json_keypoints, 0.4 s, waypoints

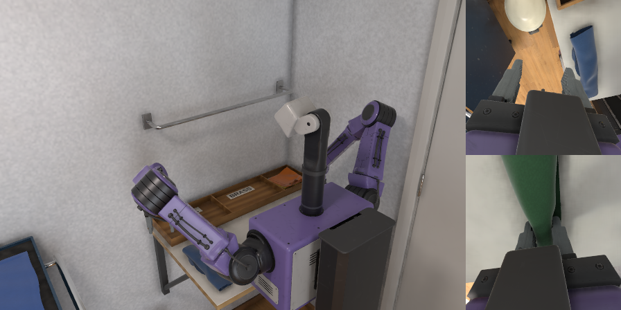R 362 -358 27, 0 0 -100, 1 -100 0, 28. L 482 283 152, 0 0 -100, -49 -87 0, 64. Base. Camera -599 695 1001, 74 -50 -45, -57 -82 -3
{"right": {"points": [362.3, -358.2, 146.9, 362.2, -334.4, 26.9, 362.8, -382.3, 26.9]}, "left": {"points": [483.0, 282.8, 272.0, 461.8, 246.1, 152.2, 503.1, 318.9, 151.8]}, "base": [0.0, 0.0, 0.000]}

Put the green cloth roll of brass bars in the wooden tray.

{"right": {"points": [362.7, -358.0, 152.0, 362.4, -339.4, 31.9, 362.9, -377.4, 32.0]}, "left": {"points": [483.1, 282.8, 271.8, 461.9, 246.0, 152.1, 503.2, 318.9, 151.6]}, "base": [0.3, 0.0, 0.000]}
